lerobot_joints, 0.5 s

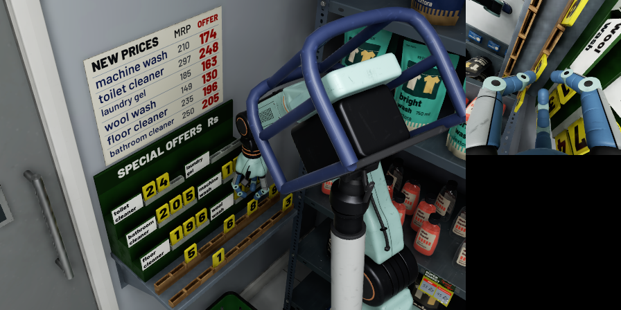R joints 13 15 109 3 47 -14, 425 -98 970, 0 0 -100, 100 -1 0, 25, tips 0 -21 146, 18 10 147, -18 10 147. Torso joints 257. Base. Camera -254 697 1954, 54 -56 -63, -73 -69 0
{"j1.pos": 12.9, "j2.pos": 15.3, "j3.pos": 108.7, "j4.pos": 3.0, "j5.pos": 47.4, "j6.pos": -14.1, "grip.pos": 18, "thumb_x.pos": 0.0, "thumb_y.pos": -20.8, "thumb_z.pos": 146.3, "index_x.pos": 18.0, "index_y.pos": 10.5, "index_z.pos": 146.7, "middle_x.pos": -17.8, "middle_y.pos": 10.2, "middle_z.pos": 146.8, "t1.pos": 256.7, "forward.pos": 0.0, "left.pos": 0.0, "turn_left.pos": 0.0}

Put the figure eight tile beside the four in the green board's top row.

{"j1.pos": 12.9, "j2.pos": 16.4, "j3.pos": 109.6, "j4.pos": 2.8, "j5.pos": 45.6, "j6.pos": -14.1, "grip.pos": 18, "thumb_x.pos": 0.0, "thumb_y.pos": -20.9, "thumb_z.pos": 146.3, "index_x.pos": 17.9, "index_y.pos": 10.2, "index_z.pos": 146.5, "middle_x.pos": -17.9, "middle_y.pos": 10.3, "middle_z.pos": 146.7, "t1.pos": 256.7, "forward.pos": 0.0, "left.pos": 0.1, "turn_left.pos": 0.0}
